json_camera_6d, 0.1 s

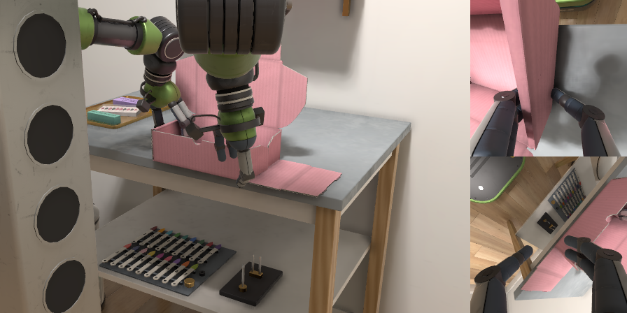R -1 18 997, -4 64 77, -36 -73 58, 49, tips 0 -34 145, 12 32 146, -12 33 146. L -125 -38 1255, 35 89 30, -80 11 59, 4, tips 0 11 144, 12 -11 146, -12 -10 146. Base. Camera 1170, 2 -94 -34
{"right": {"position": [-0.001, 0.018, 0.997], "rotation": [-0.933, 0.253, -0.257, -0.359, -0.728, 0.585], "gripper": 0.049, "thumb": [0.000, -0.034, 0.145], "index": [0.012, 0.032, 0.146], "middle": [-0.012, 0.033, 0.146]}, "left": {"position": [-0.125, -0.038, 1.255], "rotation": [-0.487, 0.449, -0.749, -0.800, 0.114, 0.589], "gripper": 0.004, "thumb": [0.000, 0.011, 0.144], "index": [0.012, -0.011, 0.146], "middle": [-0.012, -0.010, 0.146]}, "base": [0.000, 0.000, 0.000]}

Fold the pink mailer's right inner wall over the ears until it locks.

{"right": {"position": [0.016, 0.087, 0.971], "rotation": [-0.999, 0.022, 0.041, 0.013, -0.719, 0.695], "gripper": 0.049, "thumb": [0.000, -0.034, 0.145], "index": [0.012, 0.032, 0.146], "middle": [-0.012, 0.033, 0.146]}, "left": {"position": [-0.125, -0.038, 1.255], "rotation": [-0.487, 0.449, -0.749, -0.799, 0.116, 0.589], "gripper": 0.000, "thumb": [0.000, -0.005, 0.136], "index": [0.012, 0.003, 0.140], "middle": [-0.012, 0.008, 0.138]}, "base": [0.000, 0.000, 0.000]}
